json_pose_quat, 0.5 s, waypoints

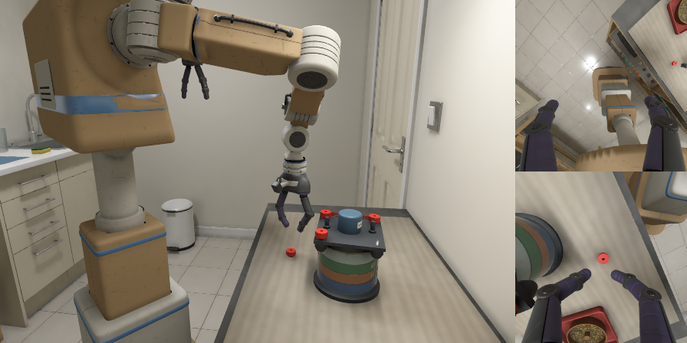R 345 -328 108, -1 1 -100, -11 99 1, 29, tips 0 -23 146, 0 23 147. L 327 117 444, 0 0 -100, 0 -100 0, 126, tips 0 75 146, 0 -74 147. Base. Camera -247 -875 467, 63 73 -25, 76 -65 -2
{"right": {"position": [0.345, -0.328, 0.108], "rotation": [0.004, 0.054, -0.999, -0.003], "gripper": 0.029, "thumb": [0.000, -0.023, 0.146], "index": [0.000, 0.023, 0.147]}, "left": {"position": [0.327, 0.117, 0.444], "rotation": [0.000, -1.000, 0.000, 0.001], "gripper": 0.126, "thumb": [0.000, 0.075, 0.146], "index": [0.000, -0.074, 0.147]}, "base": [0.000, 0.000, 0.000]}

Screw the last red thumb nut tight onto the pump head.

{"right": {"position": [0.344, -0.324, 0.053], "rotation": [-0.001, 0.264, -0.964, -0.003], "index": [0.000, 0.022, 0.146]}}
